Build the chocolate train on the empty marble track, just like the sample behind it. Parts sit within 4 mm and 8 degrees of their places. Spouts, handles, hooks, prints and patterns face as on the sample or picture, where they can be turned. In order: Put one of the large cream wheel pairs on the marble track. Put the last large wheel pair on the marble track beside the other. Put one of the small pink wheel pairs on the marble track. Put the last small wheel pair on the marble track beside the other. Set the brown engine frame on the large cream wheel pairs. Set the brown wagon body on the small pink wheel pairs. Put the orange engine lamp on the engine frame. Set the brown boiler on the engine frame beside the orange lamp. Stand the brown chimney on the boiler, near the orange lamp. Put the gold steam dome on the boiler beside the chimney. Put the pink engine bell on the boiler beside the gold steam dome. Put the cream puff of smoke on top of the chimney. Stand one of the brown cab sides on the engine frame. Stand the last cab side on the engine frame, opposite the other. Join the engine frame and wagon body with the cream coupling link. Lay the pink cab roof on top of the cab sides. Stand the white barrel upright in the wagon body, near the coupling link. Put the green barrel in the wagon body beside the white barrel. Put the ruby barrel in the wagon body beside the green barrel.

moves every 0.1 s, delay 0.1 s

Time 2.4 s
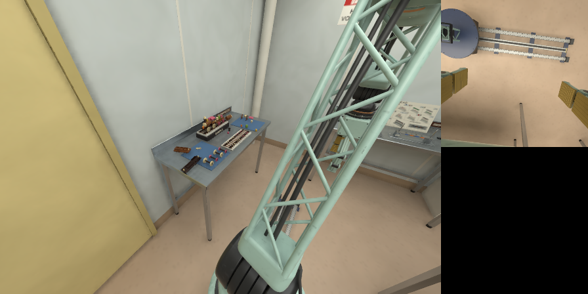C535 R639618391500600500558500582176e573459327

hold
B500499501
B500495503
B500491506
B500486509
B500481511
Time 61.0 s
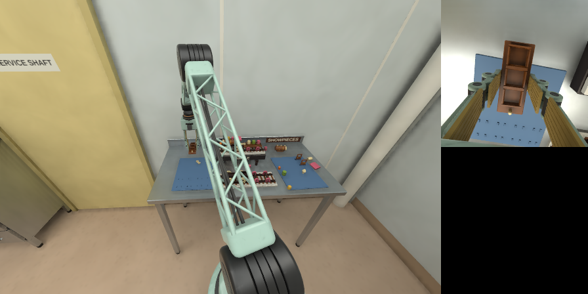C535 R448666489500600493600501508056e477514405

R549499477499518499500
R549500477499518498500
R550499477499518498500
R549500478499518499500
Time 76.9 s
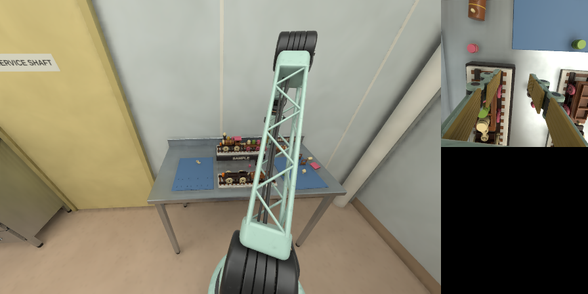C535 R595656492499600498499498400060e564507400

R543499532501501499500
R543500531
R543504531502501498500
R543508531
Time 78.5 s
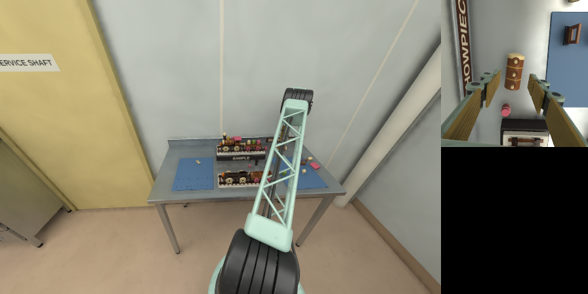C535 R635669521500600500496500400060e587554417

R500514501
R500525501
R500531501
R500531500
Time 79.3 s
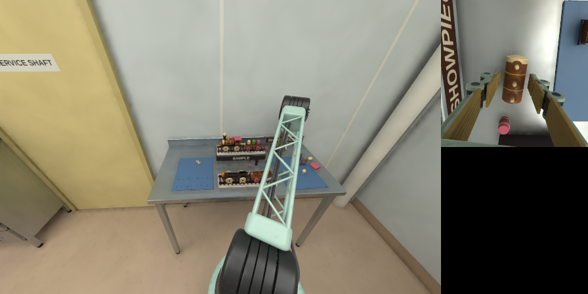C535 R635686521500600499496499400060e588564420

R500501500
hold
hold
R500500500500500500479
hold
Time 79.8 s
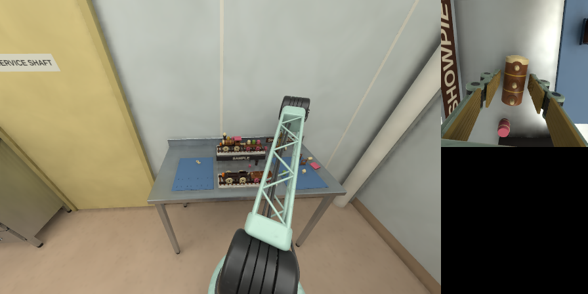C535 R635688521500600500496500400060e588564420

hold
hold
hold
hold
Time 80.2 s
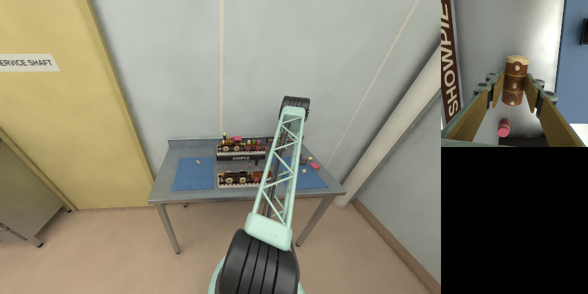C535 R635688521500600500496500400042e588564420

R500500500500500500495
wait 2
R500493499500499500500
R499486497500498500500
R496480486500492500500
R492480475500484500500
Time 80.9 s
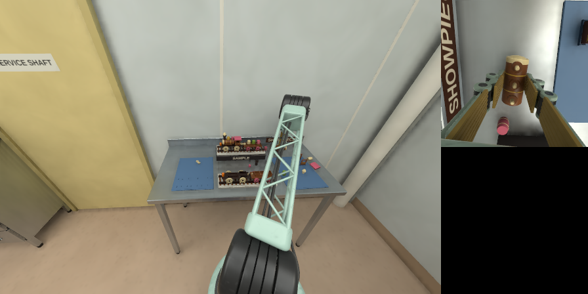C535 R635685520500600500497500400042e587561419

R486481464500477501500
R482483458499473501500
R478486456497471500500
R475488456497470500500
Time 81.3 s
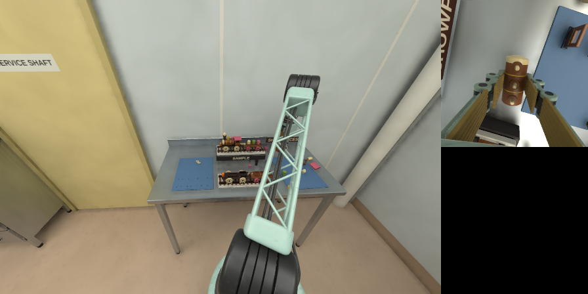C535 R629678506501600502530502405042e584536410

R472490458497470501500
R471491460496470501500
R468491463496470501500
R466491464497470501500
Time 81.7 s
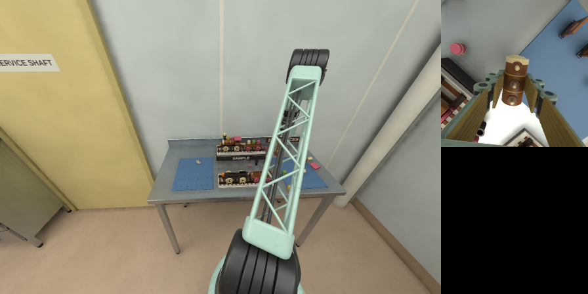C535 R617674487501600502570501428042e578516401

R465490465497470501500
R463491467497470501500
R461491469497469501500
R461491470498470501500
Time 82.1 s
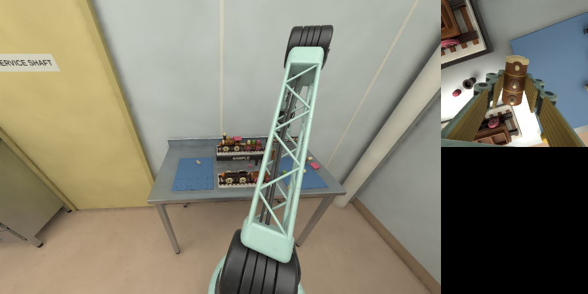C535 R602670471501600501595499467042e569502393

R460491472498470501500
R458491473498470501500
R458491474498470501500
R457491475498470501500
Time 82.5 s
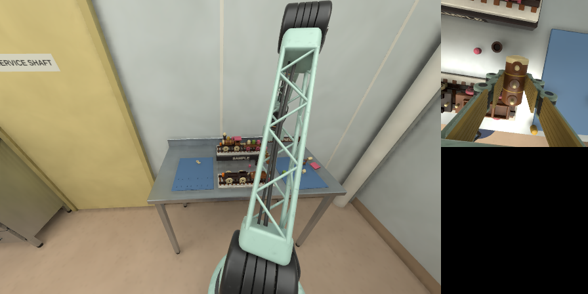C535 R584666458502600502599498514042e558490386

R457492477498470501500
R456491478498470501500
R455491479498470501500
R454491479498470501500
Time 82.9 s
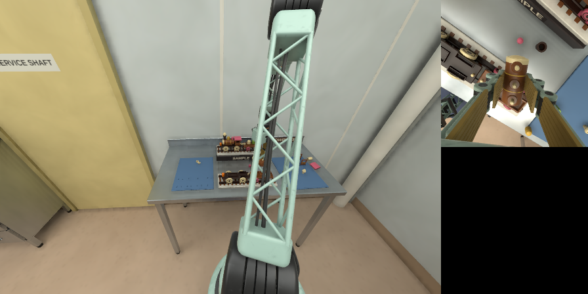C535 R565663447502600502582497557042e547481380

R454492481499470501500
R455493482498470501500
R454495483498470502500
R454498484498470502500
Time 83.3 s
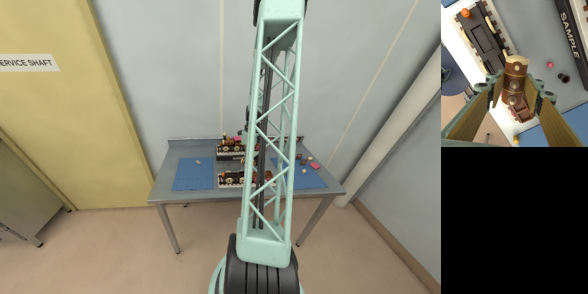C535 R545659438502600502547497588042e534475374

R457502485499473502500
R461508487499476502500
R470514491499481502500
R480518495499488501500
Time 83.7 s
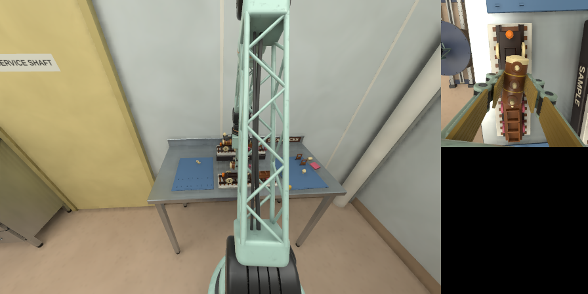C535 R526660431501600502507498600042e523473372

R490516499500494501500
R496511500
hold
R500501501500500501500
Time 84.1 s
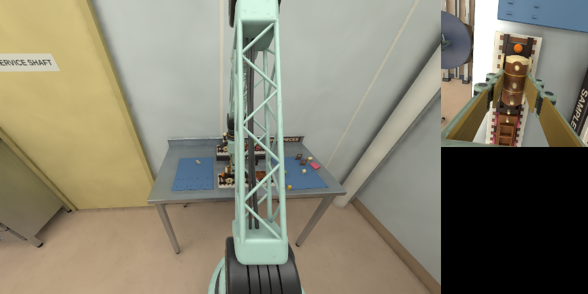C535 R520667429501600502495498600042e520476376

hold
hold
R500503500499500500500
R500507499
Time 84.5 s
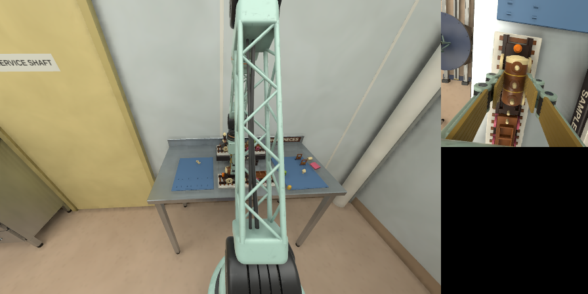C535 R521667429500600501495498600042e521476377

R500509500
R500508500
R500506500
R500504500
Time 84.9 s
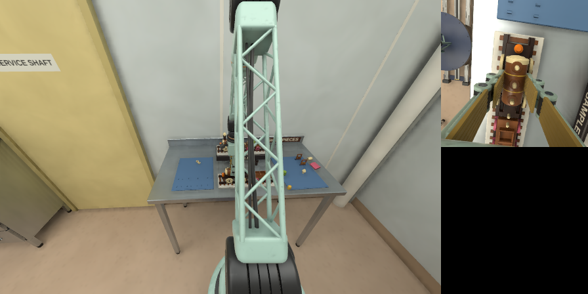C535 R521671429500600501495499600042e521479380

R500501500
R500500500
hold
hold
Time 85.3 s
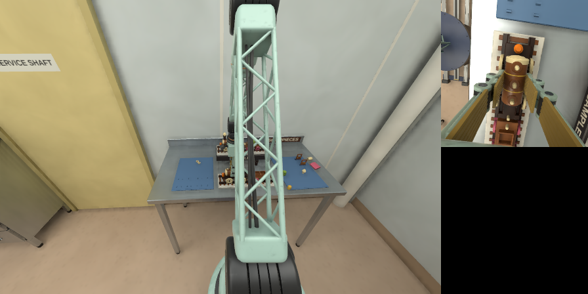C535 R521672429500600501495499600042e521480381

R500500500500500500514
hold
hold
hold
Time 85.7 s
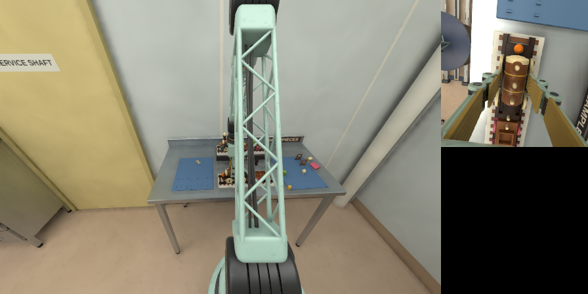C535 R521672429500600501495499600056e521480381

hold
hold
R500494500
R501486501
R504474503
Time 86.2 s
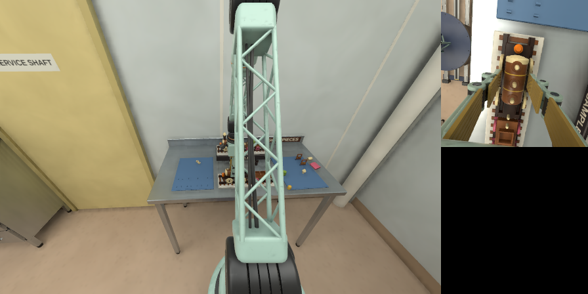C535 R521670429500600501495499600056e521479380

R508467507
R516468514
R525475522
R533489528499500500500
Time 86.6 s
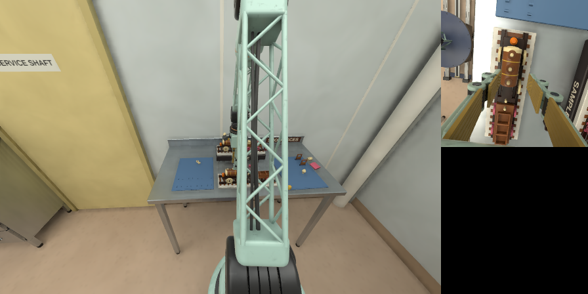C535 R526657434500600501495499600056e523472371

R537500531
R539511534
R539516533
R538519532
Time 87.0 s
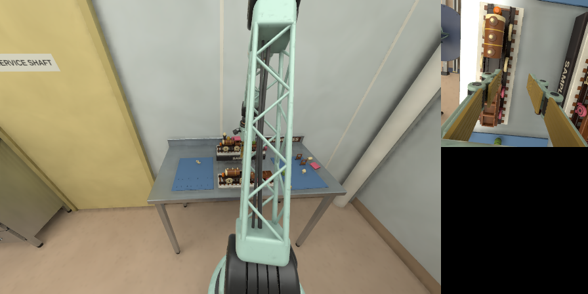C535 R542658447499600499494501600056e533477377

R537520532
R537520532
R537521531
R535521529
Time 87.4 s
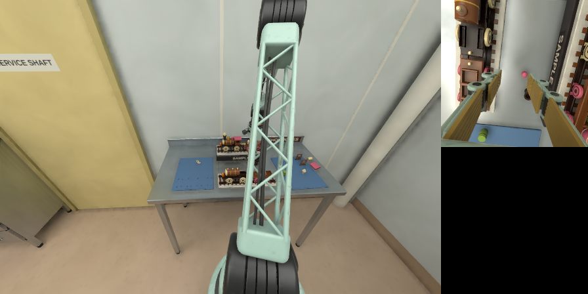C535 R558666461499600499494501600056e543488388

R532521527
R525519521
R518517515
R510513509
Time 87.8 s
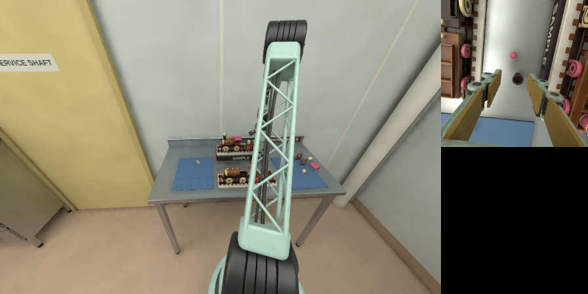C535 R570675472499600499494501600056e551500397

R505509504
R502504501
hold
hold
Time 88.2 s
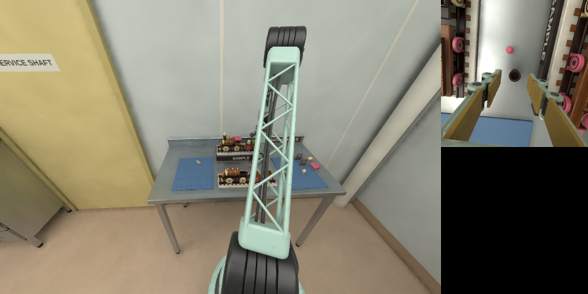C535 R572678473499600500494500600056e553503400

hold
R500507501500500500489
R500515501
R500522500
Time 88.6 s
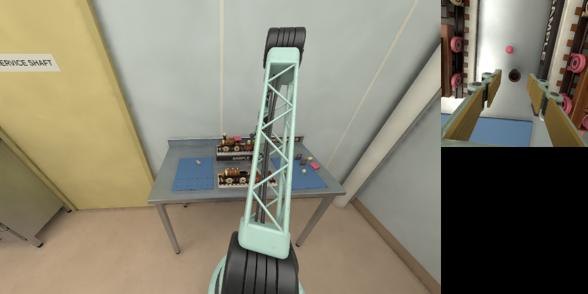C535 R572680474500600500494500600056e553503400

R500523499
R500518500
R500511500
R500504500
